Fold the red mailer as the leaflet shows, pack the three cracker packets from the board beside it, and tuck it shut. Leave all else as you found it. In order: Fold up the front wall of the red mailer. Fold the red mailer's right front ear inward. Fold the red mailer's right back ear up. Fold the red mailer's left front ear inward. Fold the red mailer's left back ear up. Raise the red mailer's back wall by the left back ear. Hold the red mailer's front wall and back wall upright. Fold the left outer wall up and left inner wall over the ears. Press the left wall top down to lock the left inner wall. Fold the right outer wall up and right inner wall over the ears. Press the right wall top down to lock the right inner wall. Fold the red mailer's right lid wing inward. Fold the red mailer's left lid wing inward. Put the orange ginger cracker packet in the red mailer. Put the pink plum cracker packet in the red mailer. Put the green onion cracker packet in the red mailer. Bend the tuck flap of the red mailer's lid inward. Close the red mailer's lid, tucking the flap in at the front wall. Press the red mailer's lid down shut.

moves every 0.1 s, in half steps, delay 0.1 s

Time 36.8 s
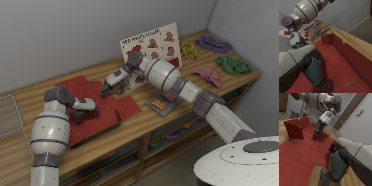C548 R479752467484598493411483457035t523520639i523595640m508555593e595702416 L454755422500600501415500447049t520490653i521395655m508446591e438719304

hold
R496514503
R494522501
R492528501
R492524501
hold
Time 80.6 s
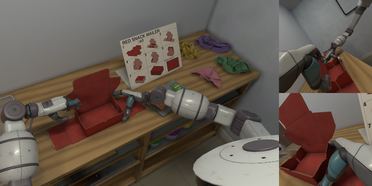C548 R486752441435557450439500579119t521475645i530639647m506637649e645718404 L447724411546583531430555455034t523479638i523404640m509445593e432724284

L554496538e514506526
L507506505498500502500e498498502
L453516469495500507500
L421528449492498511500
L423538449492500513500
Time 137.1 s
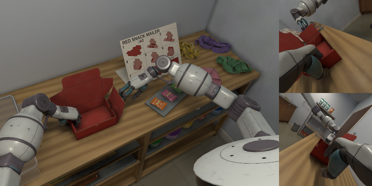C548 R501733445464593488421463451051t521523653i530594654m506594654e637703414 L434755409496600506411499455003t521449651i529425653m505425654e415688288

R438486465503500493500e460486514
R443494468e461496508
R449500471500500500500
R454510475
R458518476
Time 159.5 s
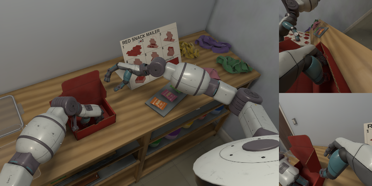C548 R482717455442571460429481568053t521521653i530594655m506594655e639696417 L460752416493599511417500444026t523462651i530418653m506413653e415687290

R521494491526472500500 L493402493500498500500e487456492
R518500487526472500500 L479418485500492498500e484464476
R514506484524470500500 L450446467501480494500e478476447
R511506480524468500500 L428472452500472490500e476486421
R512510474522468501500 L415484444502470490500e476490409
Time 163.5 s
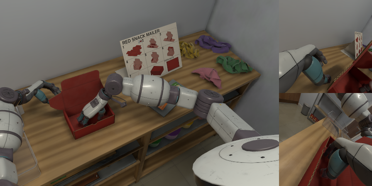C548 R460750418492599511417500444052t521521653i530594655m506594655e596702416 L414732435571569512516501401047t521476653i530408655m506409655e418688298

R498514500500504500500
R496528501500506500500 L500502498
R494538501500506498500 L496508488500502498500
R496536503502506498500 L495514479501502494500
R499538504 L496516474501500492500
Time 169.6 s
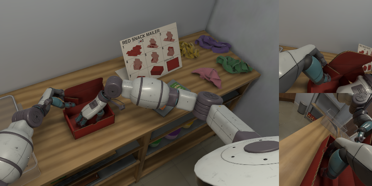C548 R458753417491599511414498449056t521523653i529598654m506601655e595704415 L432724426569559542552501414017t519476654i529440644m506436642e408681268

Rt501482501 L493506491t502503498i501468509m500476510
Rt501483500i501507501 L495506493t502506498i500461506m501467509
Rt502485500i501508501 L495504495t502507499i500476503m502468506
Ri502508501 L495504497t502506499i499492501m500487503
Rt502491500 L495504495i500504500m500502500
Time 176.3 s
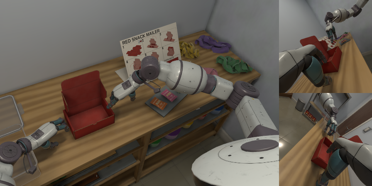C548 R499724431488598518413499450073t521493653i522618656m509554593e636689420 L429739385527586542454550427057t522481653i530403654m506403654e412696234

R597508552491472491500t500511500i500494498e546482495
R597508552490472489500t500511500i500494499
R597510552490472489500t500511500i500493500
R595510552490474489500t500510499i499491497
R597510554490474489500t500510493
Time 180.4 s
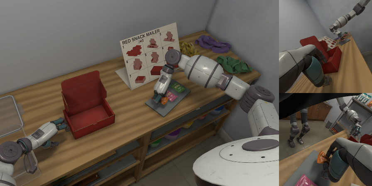C548 R547740455500600500445500417012t525535632i526580634m509554580e649688417 L430739385527586542454550427057t522481653i530403654m506403654e412695234

R456422478t500500501i500500501m500501502e476476514
R439444473m500500504e464486514
R454472479m500500505
Rm500500505
Rm499500505
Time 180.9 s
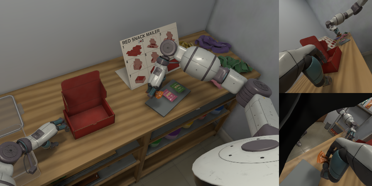C548 R537727450501600500445500417012t525535633i526580635m509555585e643684420 L429740385527586542454550427057t522481653i530403654m506403654e412695234

hold
Rm500500503
R498500500m500500502
R496500501m500500502
Rm500500502
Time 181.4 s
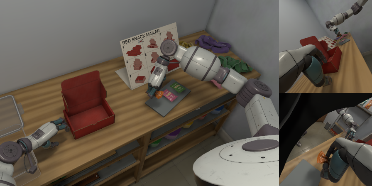C548 R537727451500600500445500417012t525535633i526580635m509555589e643684420 L429739385527587542454550427057t522481653i530403654m506403654e412695234

hold
hold
hold
R463498481505514505500
R425498461510528511500m500500501
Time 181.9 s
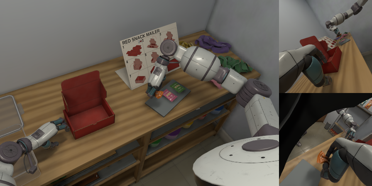C548 R535727450499600501442500419012t525535633i526580635m509555591e643684420 L430739385527587542454550427057t522481653i530403654m506403654e412695234

R407496450512534512500
R408494452512534512500e498508498
R408494452512534514500e494506499
R407496450510536515500e488510500
R407496448510536515500e480514501
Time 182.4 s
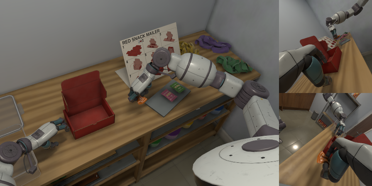C548 R511726438492599513420501440012t525535633i526580635m509555592e641687419 L430739385527586542454550427057t522481653i530403654m506403654e412695234

R405498448510534515500e470514503
R403496448510526513500
R401500448508520511500
R399504449
R397506451503504504500e410512506
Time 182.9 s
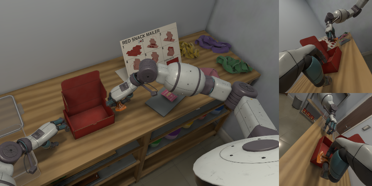C548 R486726426487597522409497459012t525535633i526580635m509555592e626691421 L430739385527587542454550426057t522481653i530403654m506403654e412695234

R397504451e403506503
R400508453e403508499
R401514463e404512493
R405530476e409516488
R421550498
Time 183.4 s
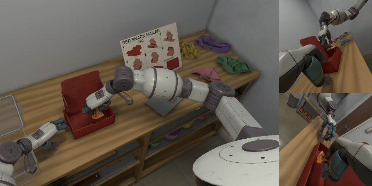C548 R460729416487597522409497459012t525535633i526580635m509555592e601693420 L430739385527587542454550427057t522481653i530403654m506403654e412695234

R440572517
R465588524
R483590519
R495580509
R501562504
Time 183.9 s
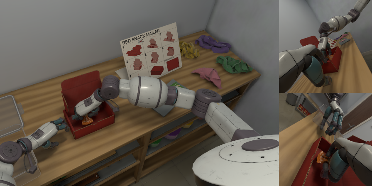C548 R451750420487597522409497459012t525535633i526580635m509555592e593703415 L430739385527587542454550426057t522481653i530403654m506403654e412695234

R502534500e503510495
hold
hold
hold
hold
hold
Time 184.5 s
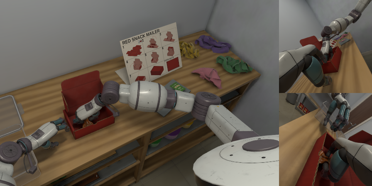C548 R451754420487597522409497459012t525535633i526580635m509555592e594704415 L430739385527587542454550427057t522481653i530403654m506403654e412695234

hold
R502500502
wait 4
Rt499496504i499504504
Rt498489510i498509507m500500501
Rt496485511i496517511
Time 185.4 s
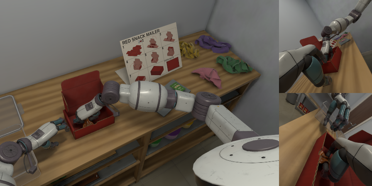C548 R451754420487597522409497459015t524533635i526583637m509555592e594704415 L430739385527587542454550427057t522481653i530403654m506403654e412695234

Rt495486509i497514508m500500501
Rt499491504i498510505
Rt500496502
R500500500t504498501
R500498500t501499500
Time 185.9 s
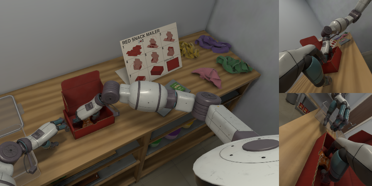C548 R451754420487597522409497459039t520517646i522599647m509555593e594704415 L430739385527587542454550427057t522481653i530403654m506403654e412695234

R500496500
R500494500
R500488500
R500484500
R500480500
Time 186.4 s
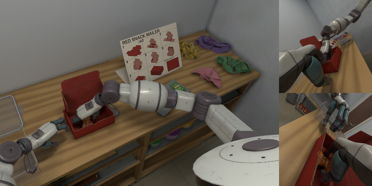C548 R451752420487597522409497459040t522516646i522599647m509555593e594703415 L430739385527587542454550427057t522481653i530403654m506403654e412695234

R500474500
R502452498
R505430493
R518414485
R535412478e530458522
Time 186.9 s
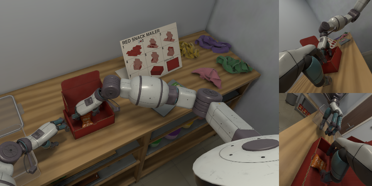C548 R452740419486596523409497459040t522516646i522599647m509555593e595697418 L429739385527586542454550427057t522481653i530403654m506403654e412695234

R560426485
R581446500
R594472522
R597486542
R599496552
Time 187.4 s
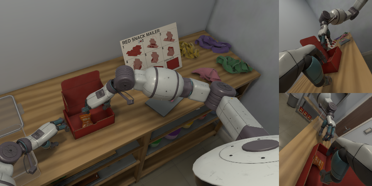C548 R470725419486596523409497459040t522516646i522599647m509555593e614692421 L430739385527586543454550427057t522481653i530403654m506403654e412695234

R599496553e595484500
R599496553498498498500e591480498
R597496554497496496500e584482493
R595502554495492495500e571488491
R594502558493486493500e561486491
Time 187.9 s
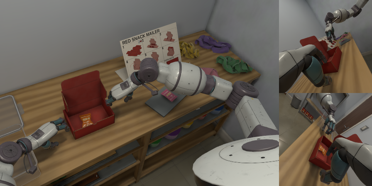C548 R496724432487597522410497457040t522516646i522599647m509555593e638688420 L430739385527586542454550427057t522481653i530403654m506403654e412695234

R594508558491484491500e553488492
R592504561491484491500e545488491
R592506559493484491500e539488492
R592504559493484491500e535488493
R594506558493484491500e529488493
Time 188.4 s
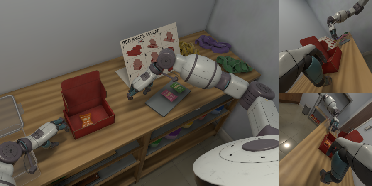C548 R520725447490599514417499445040t522516646i522599647m509555593e650685417 L430739385527586542454550427057t522481653i530403654m506403654e412695234

R592506559491484491500e523488494
R592506559493484491500e518488497
R592508559493484491500e512490500
R592506559493484491500e508488501
R592506559493484491500e502488502
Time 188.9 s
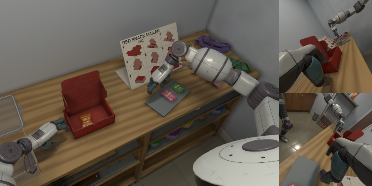C548 R545727461494600505425499433040t522516646i522599647m509555593e656682416 L430740385527587542454550426057t522481653i530403654m506403654e412696234

R585520554493484491500e496494503
R576540547495486491500
R547568529497492492500
R520584513
R502564502
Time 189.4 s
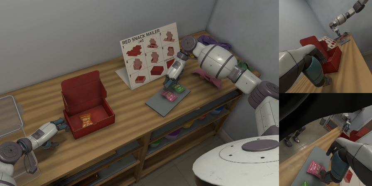C548 R563737472499600500433499426040t522516646i522599647m509555593e655685416 L430739385527587542454550427057t522481653i530403654m506403654e412696234

hold
hold
hold
hold
hold
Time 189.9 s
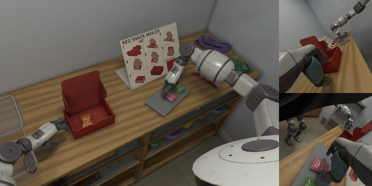C548 R563742472500600500433500426040t522516646i522599647m509555593e655686415 L430739385527587542454550427057t522481653i530403654m506403654e412695234

R501524504
R501544506
R500552502e492514499
R500542500e494508499
R500524500
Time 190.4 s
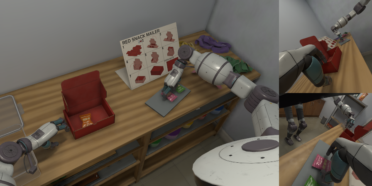C548 R563750473500600500433500426040t522516646i522599647m509555593e653689415 L430739385527587542454550426057t522481653i530403654m506403654e412695234

hold
R500500500
hold
R500502500t501502497i501499497
R500508500t502505491i502495491
R500514500t502508488i502492488
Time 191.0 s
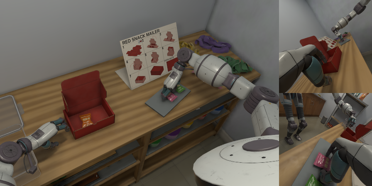C548 R563753473500600500433500426039t522518644i522598646m509555593e653689415 L430739385527587542454550427057t522481653i530403654m506403654e412695234

R500518500t502510491i502491492
R500518500t501511495i502491496
R502514500t500499501i500501500
R502510500t500501499i500498499m500500497
Rt500502498i500497498m500499496
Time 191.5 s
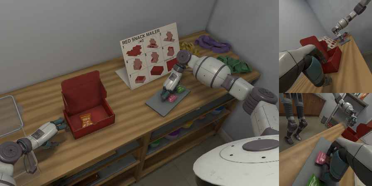C548 R563756473500600500433500426023t524528634i525588635m509555593e652691415 L429739385527586542454550427057t522481653i530403654m506403654e412695234

Rt501505498i501494499
Rm500500496
Rt501503499m500500496
Rt500503499i500496500m500500496
R502502502t500503500m500500496
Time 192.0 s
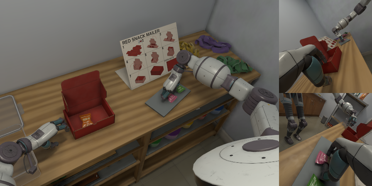C548 R563756473500600500433500426017t525532632i526584633m509554586e652691415 L430739385527586542454550427057t522481653i530403654m506403654e412695234

R502488502i500496500m500500496
R502466502t500503500i500496500m500500496
R500434502m500500496
R498414500t500502500i500498500m500501497e507466509
R491404495i500499501m500501499e505462509
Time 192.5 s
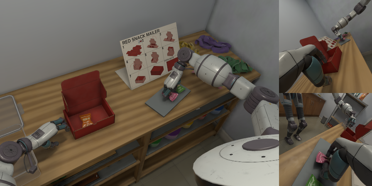C548 R564745473500600501433500426011t525536632i526580634m509554580e654687415 L430739385527587542454550427057t522481653i530403654m506403654e412695234

R480408489t500500501i500500501m500501502e500468510
R458424476m500500505e489478510
R444446466m500499506e481488511
R456468474m500499505
R482490489m500500504
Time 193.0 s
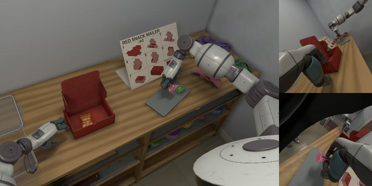C548 R555728468500600501433501426011t525536633i526580635m509554585e652681418 L430739385527587542454550427057t522481653i530403654m506403654e412695234

Rm500500504
hold
Rm500500503
hold
R489500494500502502500
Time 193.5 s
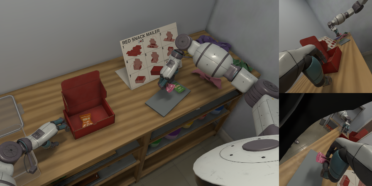C548 R554727467500600500433500426011t525536633i526580635m509554590e652681418 L430739385527587542454550427057t522481653i530403654m506403654e412695234

R455498472503508504500m500500501
R426498453507514507500
R410496443509518509500e498508498
R412496441509518509500e494506501
R410496443507518509500e490508502
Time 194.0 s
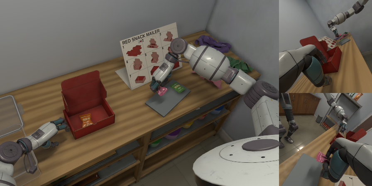C548 R538727458496600506426501433011t525536633i526580635m509554591e651683417 L430739385527587542454550427057t522481653i530403654m506403654e412695234

R412500443507518509500
R410498443508518511500m500500501
R410498441508518511500
R410498441509518509500e470510505
R410496441509518509500e465506507
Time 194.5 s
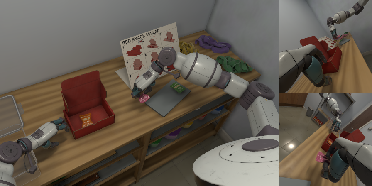C548 R515726443491599513416500446011t525536633i526580635m509554592e644687419 L430739385527587542454550426057t522481653i530403654m506403654e412695234

R408496441510518511500e459508508
R408500441507518509500e451514508
R407500448505514507500e436514508
R404502452503508506500e424514508
R402506454e416514505
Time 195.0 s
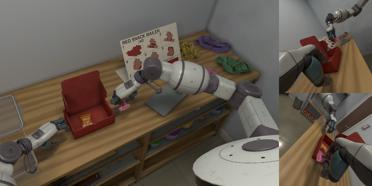C548 R491726429488597521409498459011t525536633i526580635m509554592e629689421 L430739385527587542454550427057t522481653i530403654m506403654e412695234

R401510459e409514502
R402516469502500502500e409514500
R408530480
R421550502
R441570521
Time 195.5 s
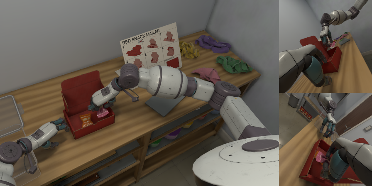C548 R466730421487597522409497459011t525536633i526580635m509554592e606694421 L430740385527587542454550426057t522481653i530403654m506403654e412695234

R467586525
R487586518
R498574510e500528488
R501554504
R502528500
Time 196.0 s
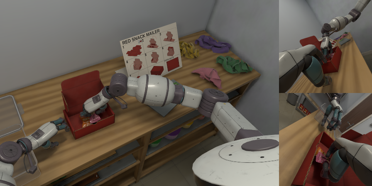C548 R459750426487597522409497459011t525536633i526580635m509554592e601702417 L430739385527587542454550426057t522481653i530403654m506403654e412695234

hold
hold
hold
hold
Rt499497503i499503503
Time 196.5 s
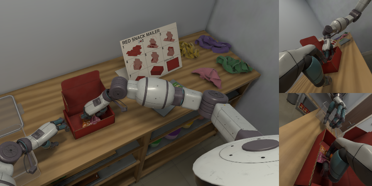C548 R460752426487597522409497459011t525536633i526580635m509554592e602702417 L430739385527587542454550427057t522481653i530403654m506403654e412695234

Rt498491507i498509507m500500501
Rt495484512i496518512
Rt495484510i497515509
Rt498489506i498511505
Ri499506502
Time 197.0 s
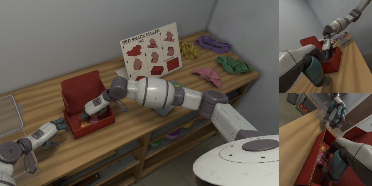C548 R460752426487597522409497459036t520519645i522597647m509554593e602702417 L430739385527587542454550427057t522481653i530403654m506403654e412695234

hold
hold
R500496500t501500500
R500494500
R500490500
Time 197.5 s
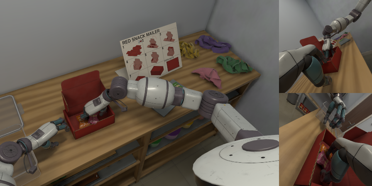C548 R460751426487597522409497459041t522517646i522601648m509554593e602702417 L430739385527587542454550427057t522481653i530403654m506403654e412695234

R500486500i500499499
R500480500
R500474500
R502458498
R503436495
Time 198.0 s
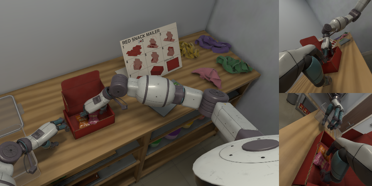C548 R460746426487597522409497459040t522517646i522600647m509554593e602700418 L430739385527587542454550427057t522481653i530403654m506403654e412695234

R518420485
R537416476e535460517
R564430482
R583448501
R597474524
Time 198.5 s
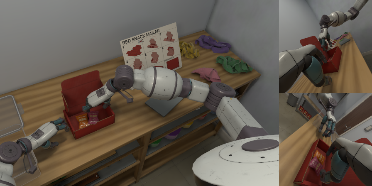C548 R469727422486596523409497459040t522517646i522600647m509554593e613691421 L429739385527586543454550427057t522481653i530403654m506403654e412695234

R599486539
R599494550e591484498
R595496554498498498500e586482495
R594498556495496497500e576484492
R592500559493494495500e565486490
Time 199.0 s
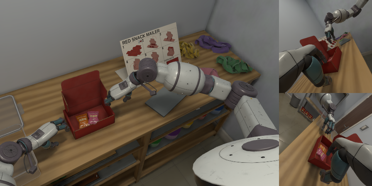C548 R494724433486597522409497458040t522517646i522600647m509554593e637688420 L430739385527586542454550427057t522481653i530403654m506403654e412695234

R591506563493492493500e557488491
R589506565493492493500e551488490
R587506566493492493500e545488491
R587502566493492495500
R589504563493492493500
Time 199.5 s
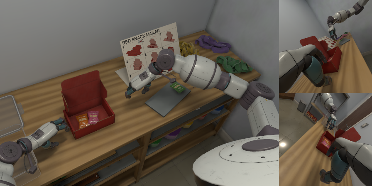C548 R518725449489598516412498452040t522517646i522600647m509554593e650685417 L429739385527586542454550427057t522481653i530403654m506403654e412695234

R589504563495492493500
R589506563495492493500e527486494
R589506563493494493500e523484494
R589504563493494493500e516486498
R587504564495492493500e510490498
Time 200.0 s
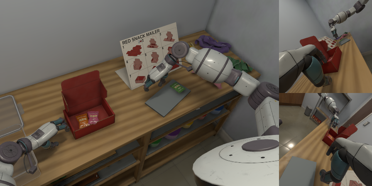C548 R544726466493599508416499446040t522517646i522600647m509554593e657682415 L430739385527586543454550427057t522481653i530403654m506403654e412695234

R586506562495492493500e506490501
R589502563495492493500e502488502
R589504563493492493500e496488503
R587506564493492493500
R582520558495494493500
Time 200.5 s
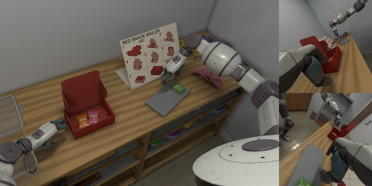C548 R565727481497600503420499440040t522517646i522600647m509554593e657680416 L430739385527587542454550427057t522481653i530403654m506403654e412695234

R573534553497494494500
R550560535497496494500
R523582515e484520500
R505568503
R500530500
